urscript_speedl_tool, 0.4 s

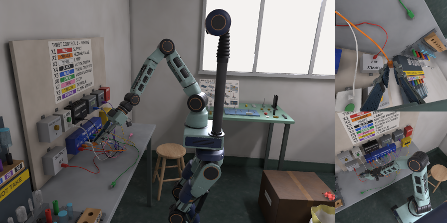R -347 533 1176, -56 64 -52, 67 -1 -74, 15. Base. Camera 744, 1 30 95, 100 -2 0

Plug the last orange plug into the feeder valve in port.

speedl(in_tool([-0.102, 0.006, 0.004, 0.50, -0.01, 0.43]), a=5)
rq_move(255)
set_base([0.000, 0.000, 0.000])
